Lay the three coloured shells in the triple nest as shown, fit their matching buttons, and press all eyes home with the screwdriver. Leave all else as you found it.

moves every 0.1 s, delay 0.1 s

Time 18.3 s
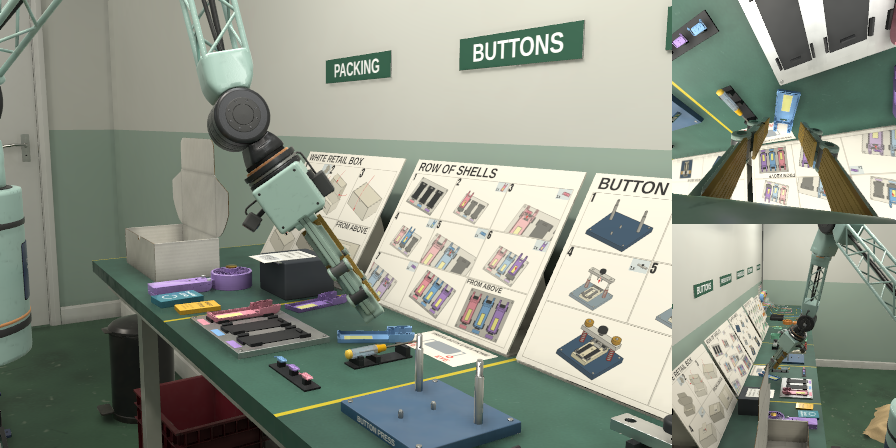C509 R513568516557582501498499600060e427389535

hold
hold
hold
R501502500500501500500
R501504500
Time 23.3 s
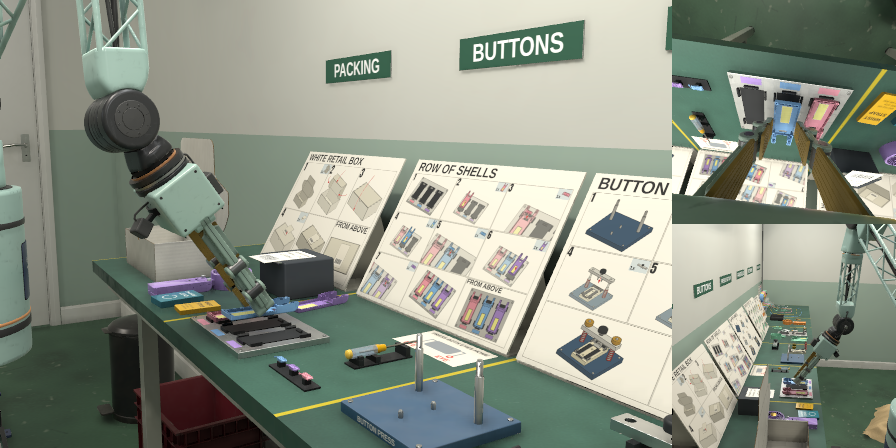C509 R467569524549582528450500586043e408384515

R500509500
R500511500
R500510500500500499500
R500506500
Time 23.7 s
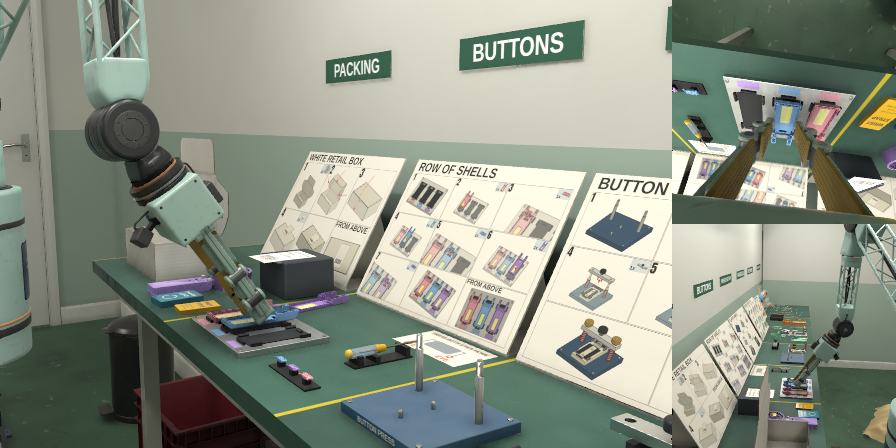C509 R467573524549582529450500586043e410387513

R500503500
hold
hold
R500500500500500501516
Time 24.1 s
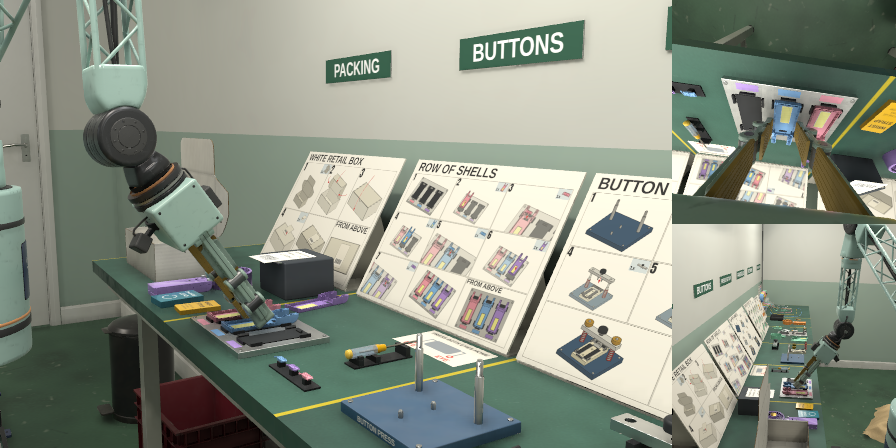C509 R467574524550582529450501586043e410388512

hold
hold
hold
hold
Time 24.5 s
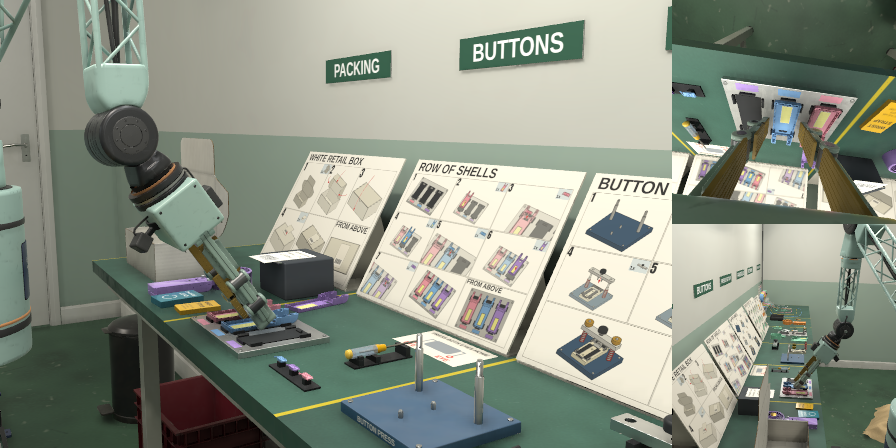C509 R467574524550582529450500586060e410388512

hold
R500495500
R500489500
R500486501
R502488504500499500493
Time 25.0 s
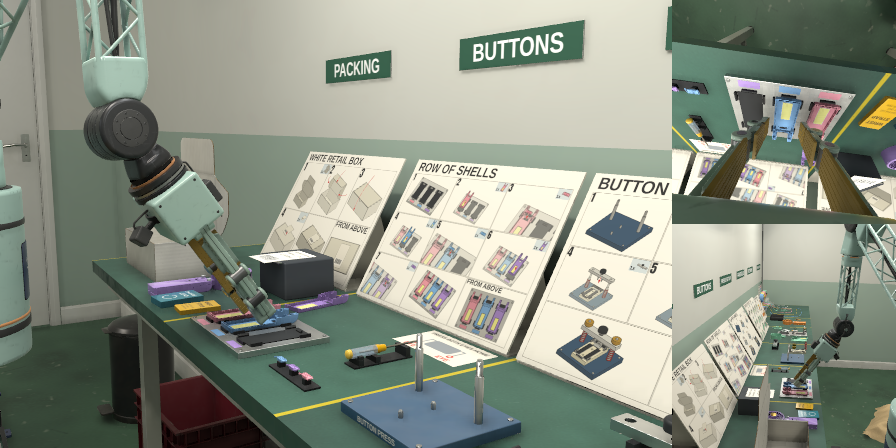C509 R467571524550582528450500586060e409386513

R508493513500498500500
R514498525500497501500
R520501537499495501500
R523500545499494501500
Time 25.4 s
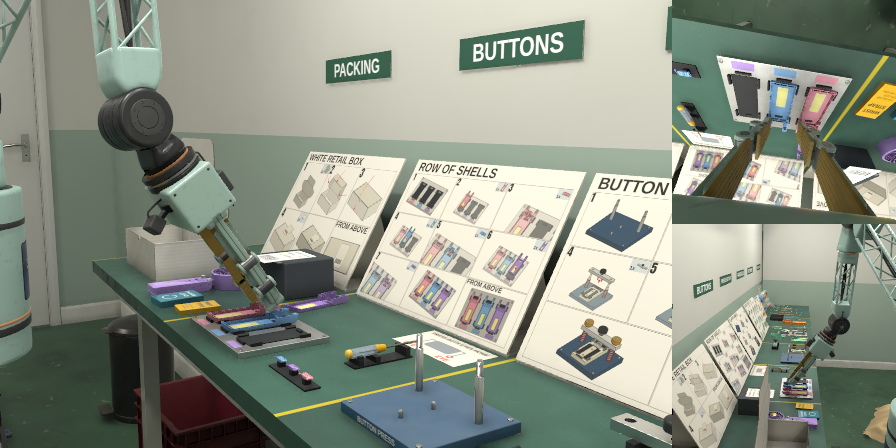C509 R471569531548582530447500585053e411383519

R525500549500494501500
R526500549500494501500
R524500545500494500500
R521499539500495500500
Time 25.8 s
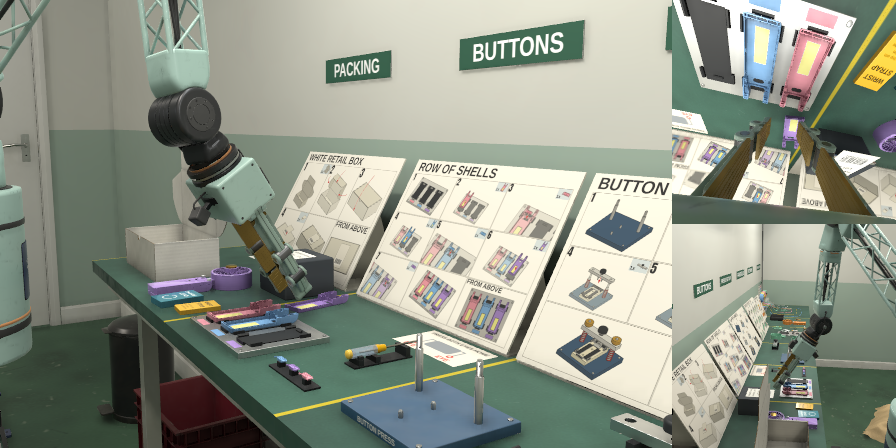C509 R481569552543584533439500580053e421383534

R514500527500497500500
R507500515
R502499504501499499500
hold
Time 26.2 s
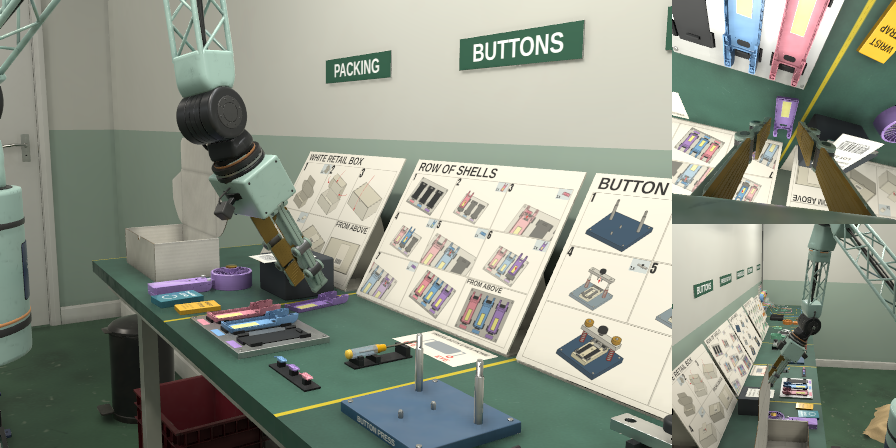C509 R486569562542584534437500577053e426383545

R500500500
hold
hold
hold
hold
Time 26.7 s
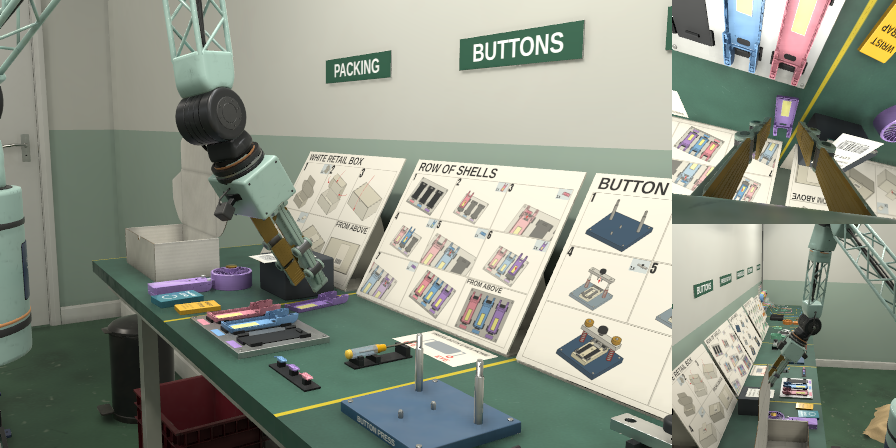C509 R487569562542584535436500577053e426383544

R504500503
R507500506
hold
R502500501
hold
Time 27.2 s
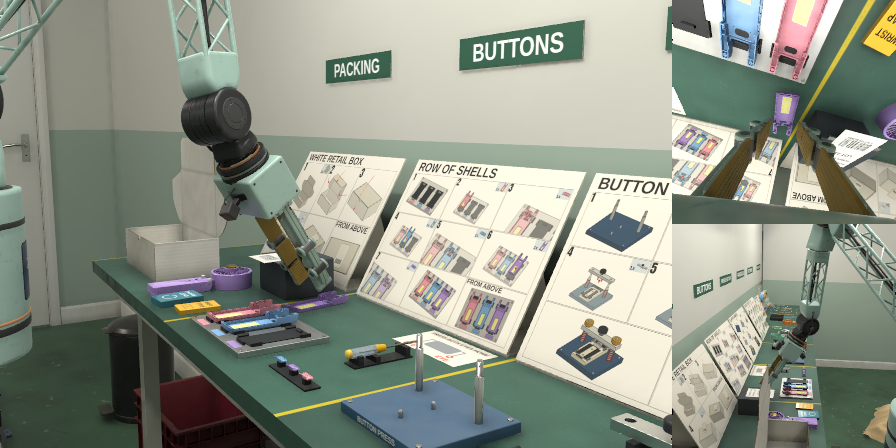C509 R488569564542584535436500577053e427383546

hold
hold
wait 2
R500500500500500500496
hold
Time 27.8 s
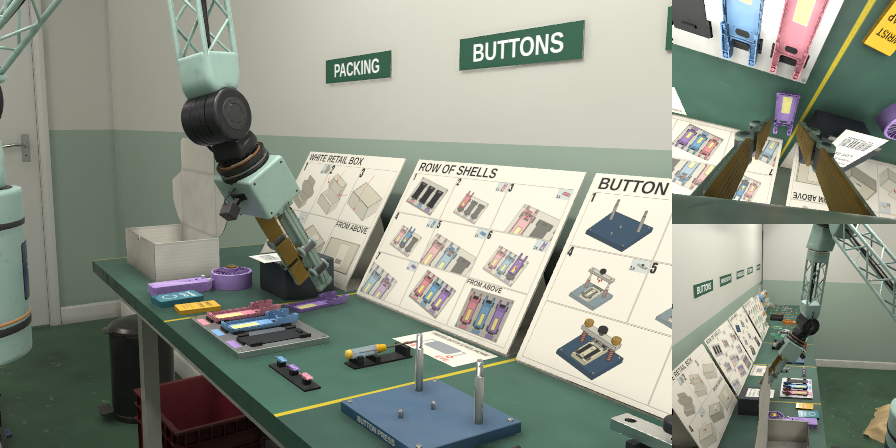C509 R489569564542584535436500577053e427383546

hold
hold
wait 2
R500502500
R500504500
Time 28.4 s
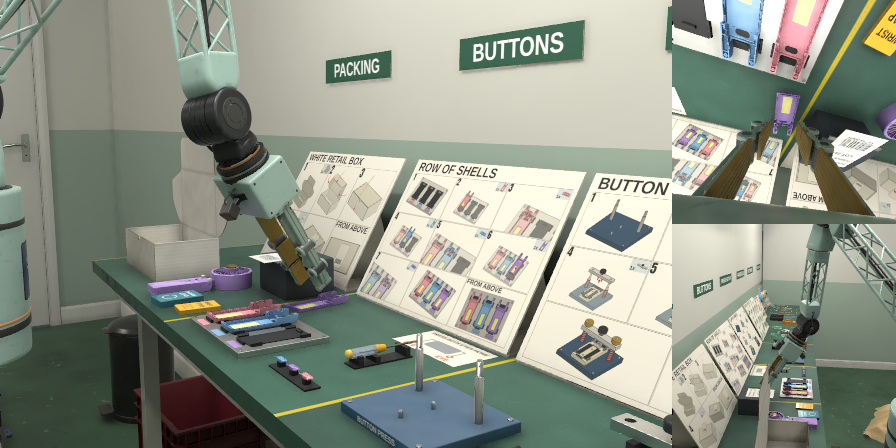C509 R489569564542584535436500577049e427383546

R500509500
R500513500
R500516500
R500516500
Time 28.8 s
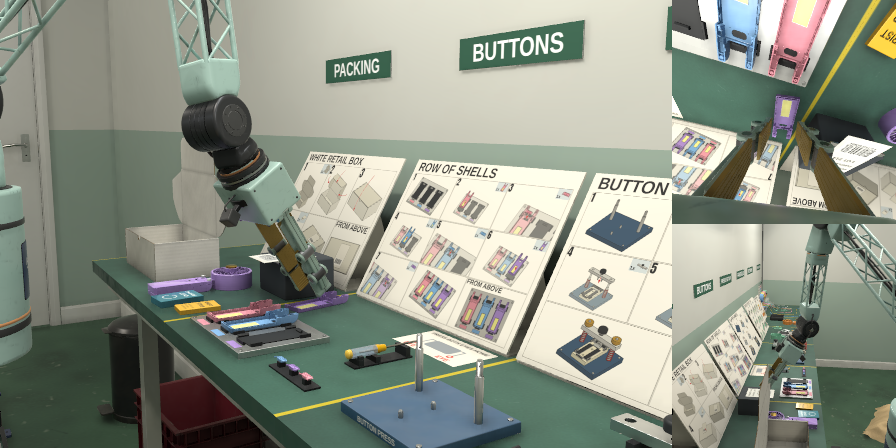C509 R488572564542584535436500577049e429386545

R500511499
R500506500
hold
hold
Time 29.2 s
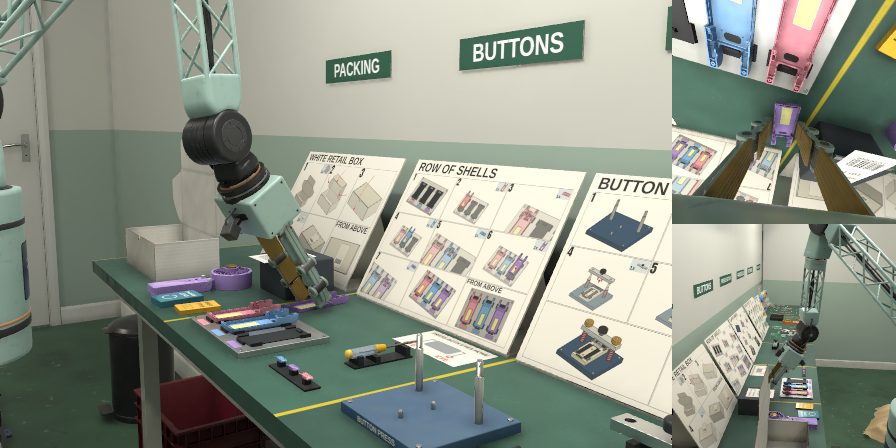C509 R489577563542584535436500577049e432390543

hold
hold
R500500500500500500484
hold
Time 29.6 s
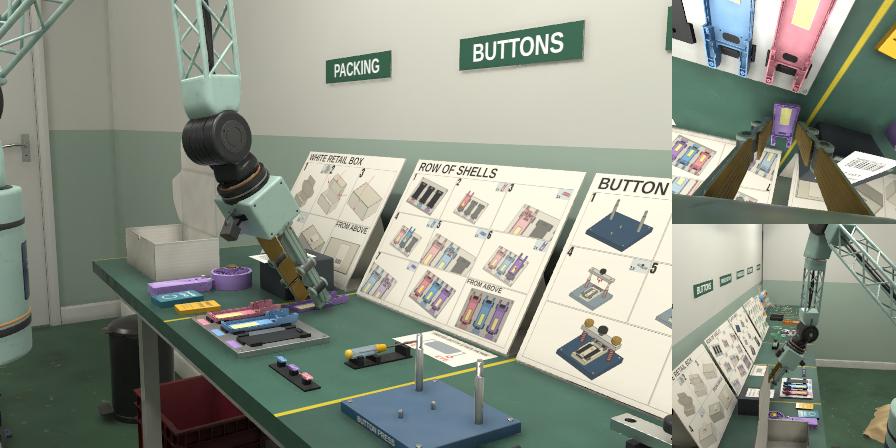C509 R488577564542584535436500577049e432391543

hold
hold
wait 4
R500499500
R500496500
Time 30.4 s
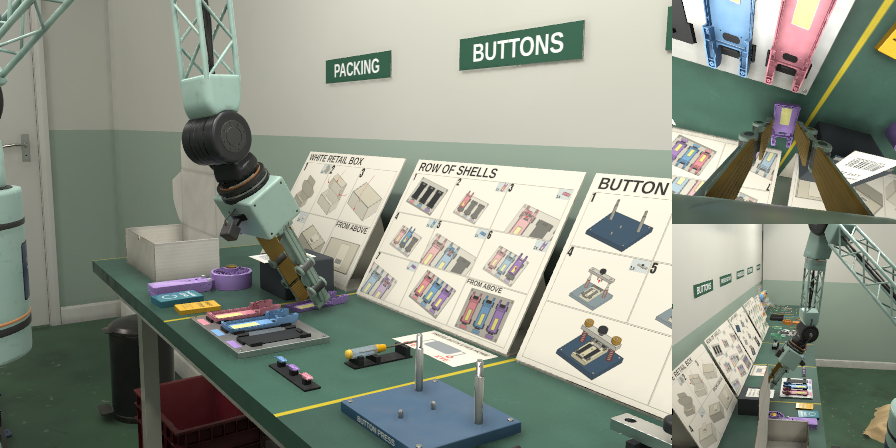C509 R488577564542584535436500577043e432391543

R500491499
R500484499
R500479499
R499484497
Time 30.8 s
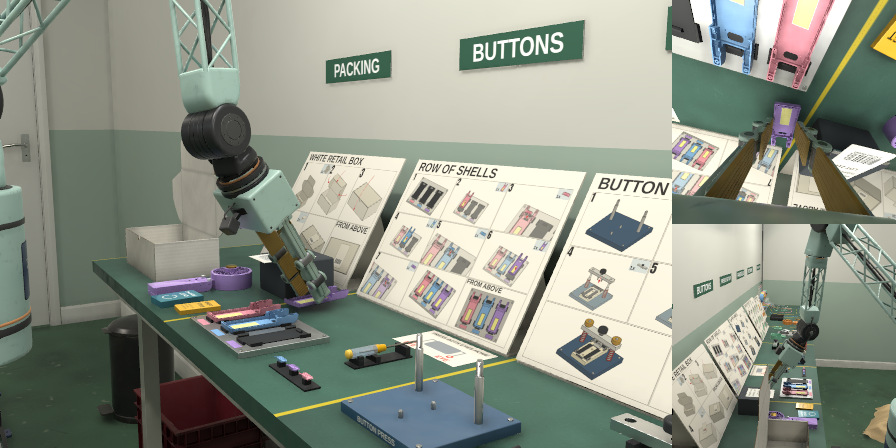C509 R488573563542584535436500577043e430387544

R498493492500501500500
R495499479500502500500
R491500466501503500500
R488500454501503500500
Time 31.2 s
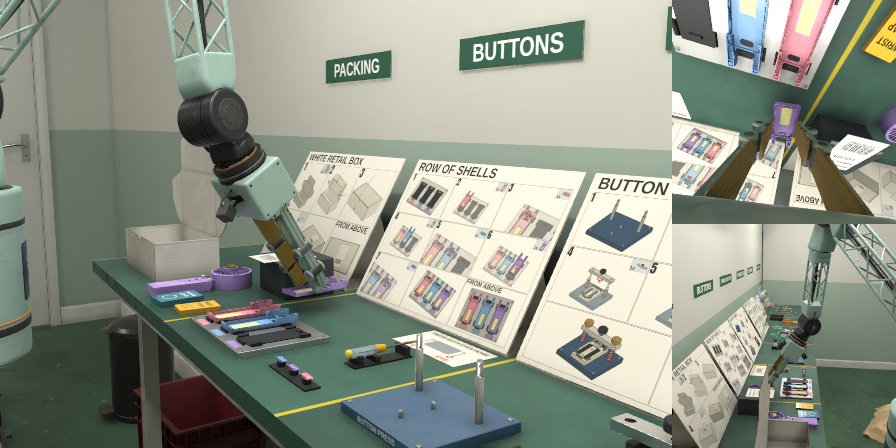C509 R487569559542584534437501578043e426384543

R487500449500504500500
R486500448500505500500
R486500448499505500500
R487500447499505501500
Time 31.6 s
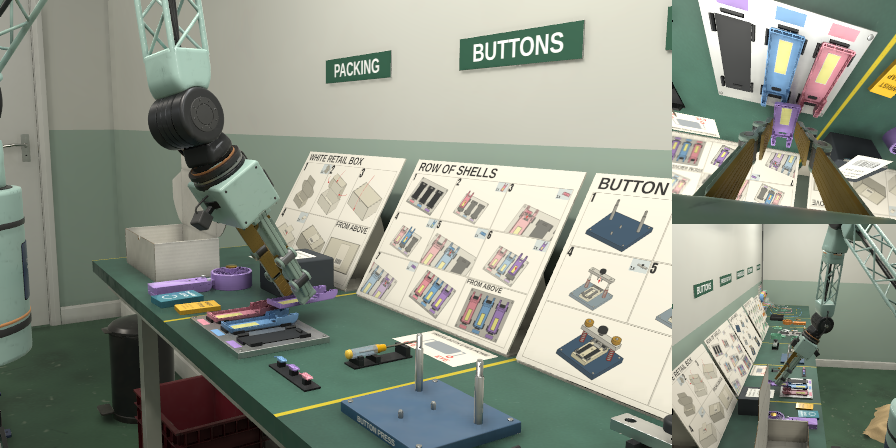C509 R482569539545583533442499581043e418385527

R487500448499505501500
R488500452499505501500
R490500458498504500500
R493500472
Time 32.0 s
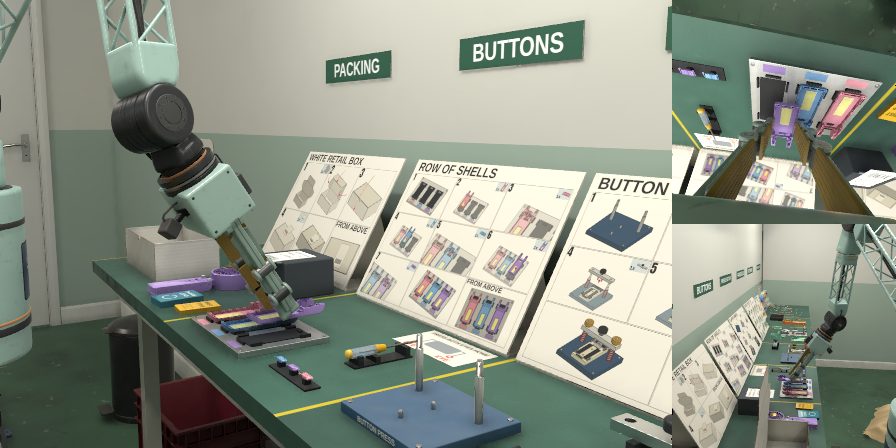C509 R477569517546583530447499585043e410386514

R497500485499502500500
hold
hold
R500500501
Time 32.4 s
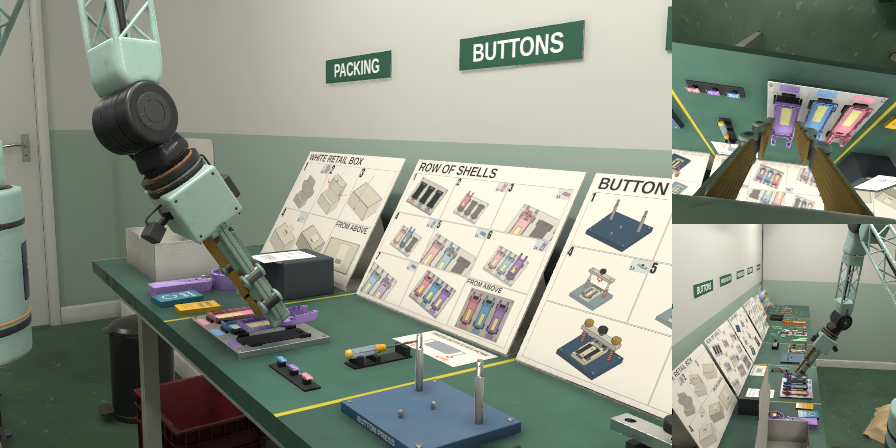C509 R475569509547583528449499586043e407387510

hold
hold
hold
hold
R500502500
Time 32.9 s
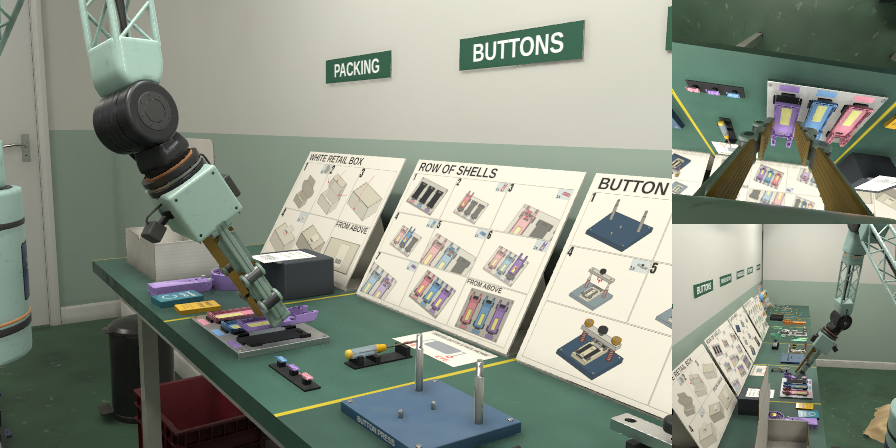C509 R475569509547584528449500586043e407386510

R500505499
R500509499
R500512500
R500510500
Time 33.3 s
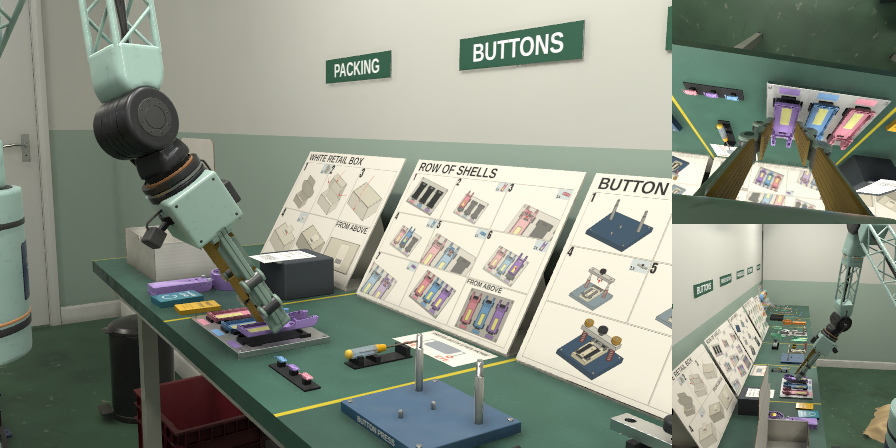C509 R475572508547584528449500586043e408388509

R500506500499500500500
hold
R500501501
hold
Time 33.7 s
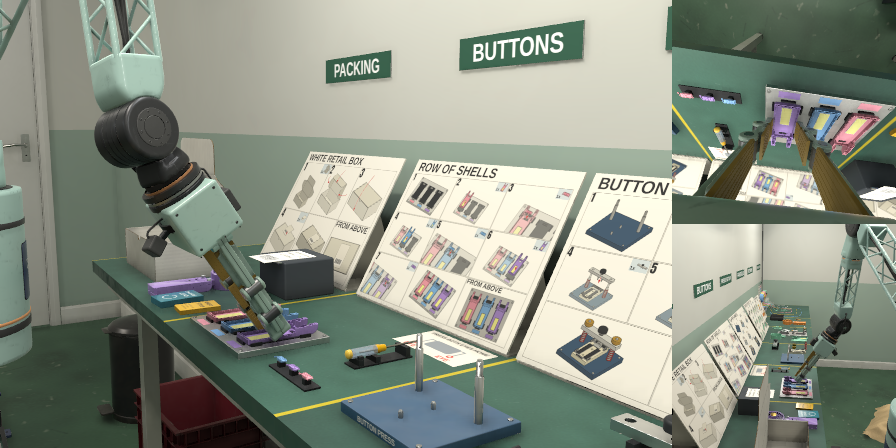C509 R475574509547584527449500586043e409390508

hold
R500500500500500500516
hold
hold
hold
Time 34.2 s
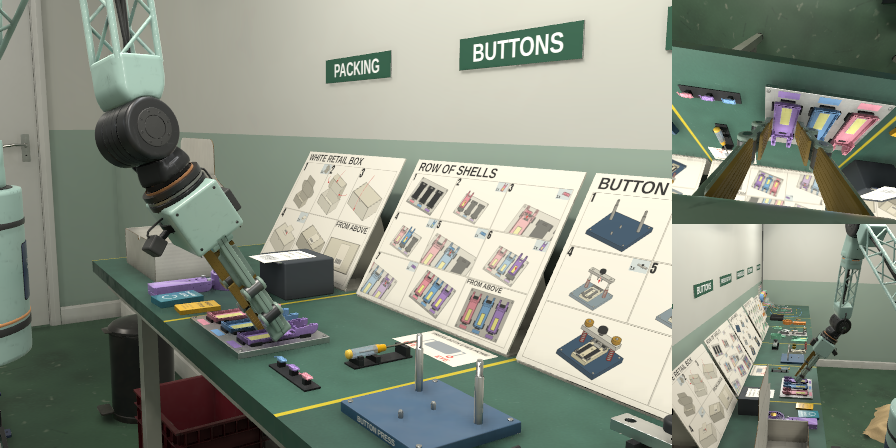C509 R475574509547584527449500586053e409390508

hold
hold
R500495499
R500490499
R500486500499500499500
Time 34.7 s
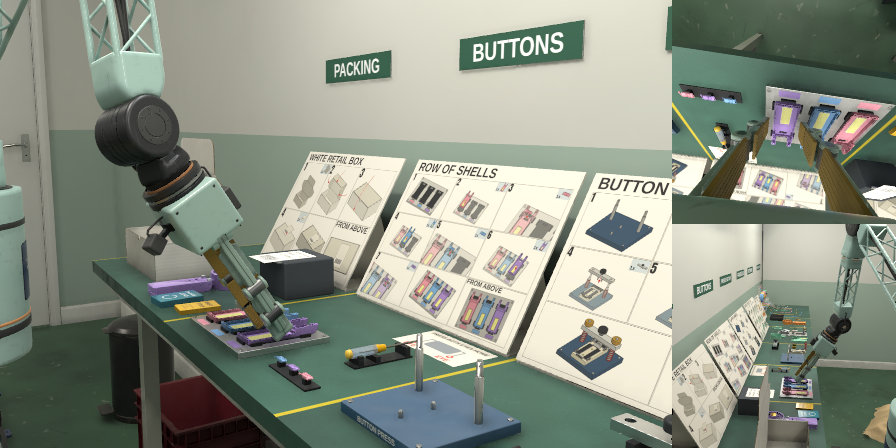C509 R475573508547584527449500586060e409390508

R501487499497498499460
R503490494493494499460
R505493488489489500460
R507494482483483501500
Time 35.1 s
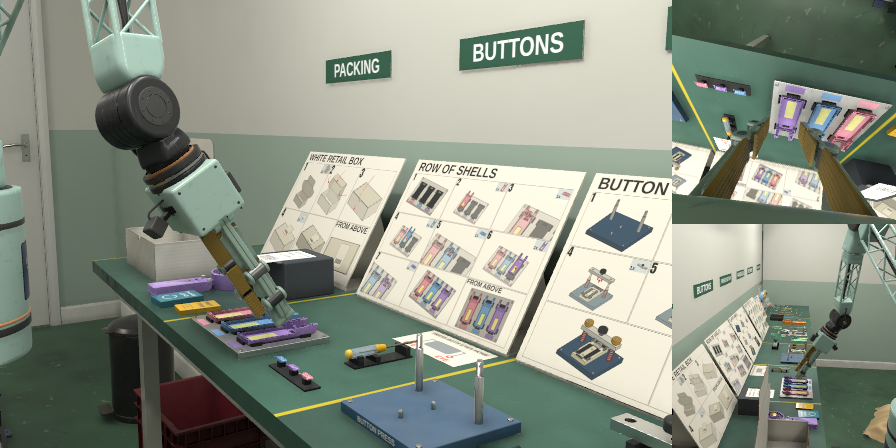C509 R475568507547585524444507583054e407385512

R509493477477479503468
R511493475474477504500
R512494474474477504500
R511496473474477504500
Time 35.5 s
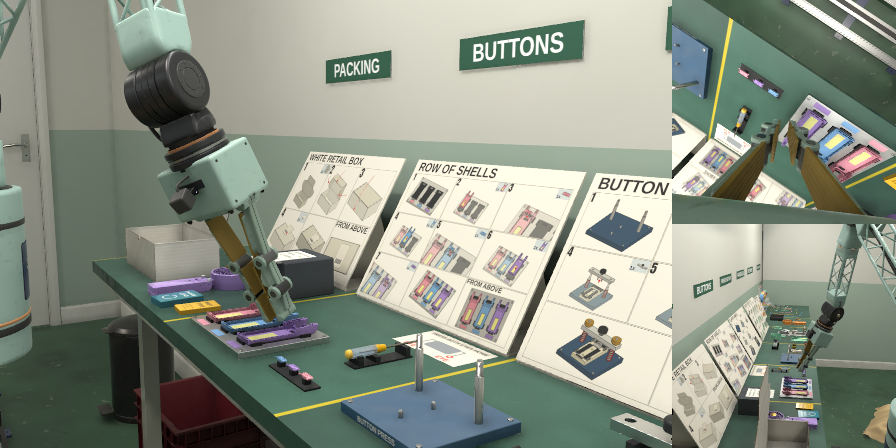C509 R479565497539592510421527555016e408381518

R511497473474477505500
R511499474474477507500
R512500474474477507500
R512503474474478507500
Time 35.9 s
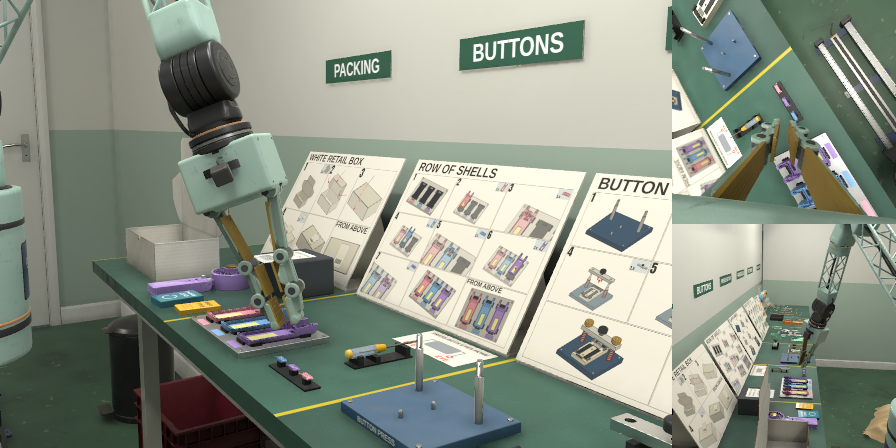C509 R484565486533594490407534513016e411380525

R511505474475478508500
R512505473475479509500
R511507474475480510500
R510508476476481509500
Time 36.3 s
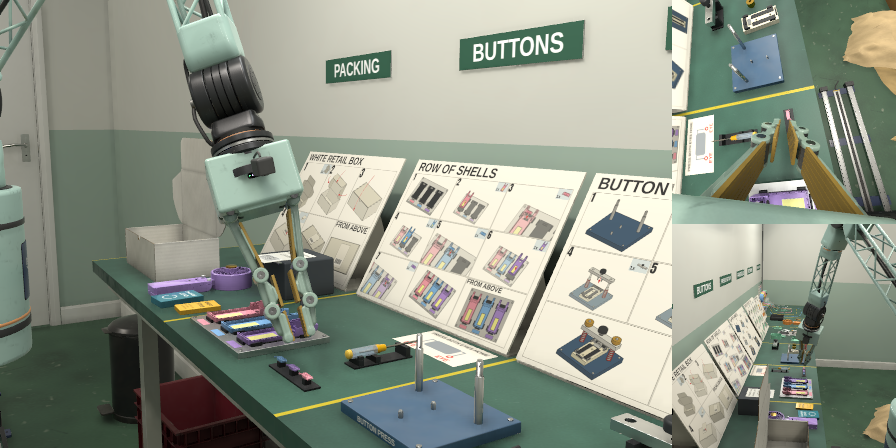C509 R488567475529590469406520471016e418384528

R509508480479483508500
R506505487486489505500
R504503493491495503500
R500501497
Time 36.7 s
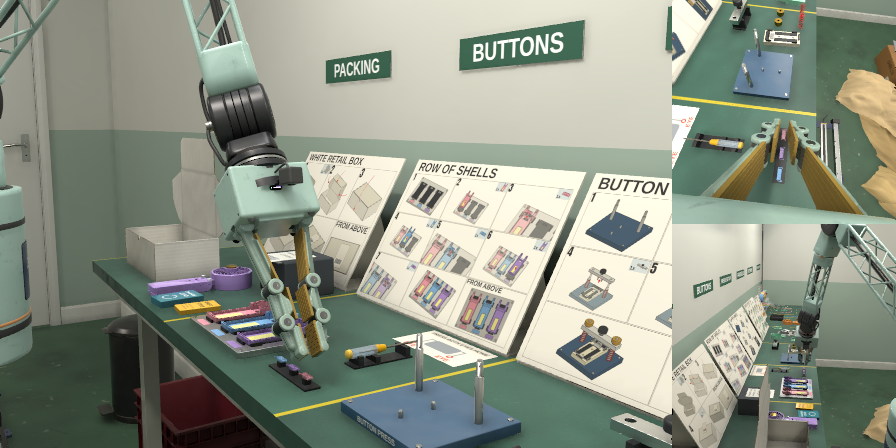C509 R492569467529584454414502449016e425390530

R500502500498500500500
hold
R500500500
hold
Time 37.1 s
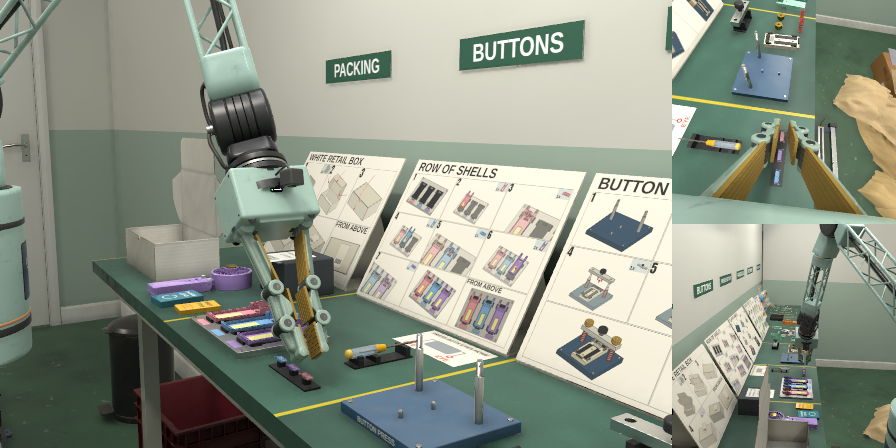C509 R492570467529583452414500449016e426391531

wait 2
R500501500
R500503500
R500506500
R500509500
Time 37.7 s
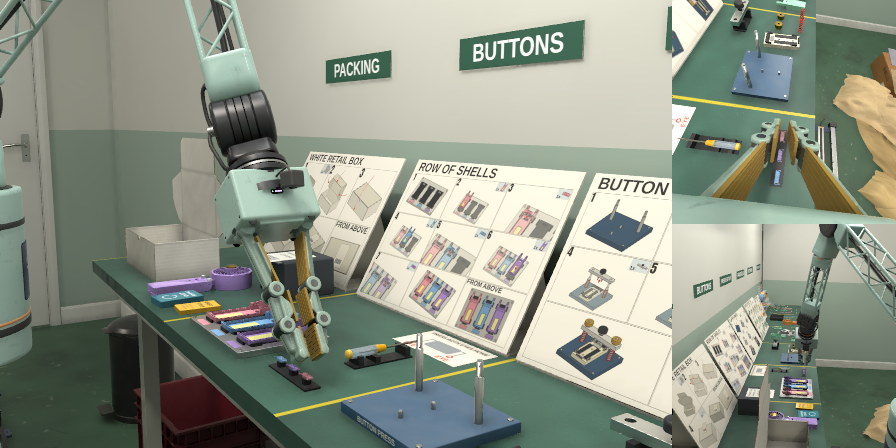C509 R492570467529583452414500449016e427392530

R500510500
R500509500
R500506500
R500504500
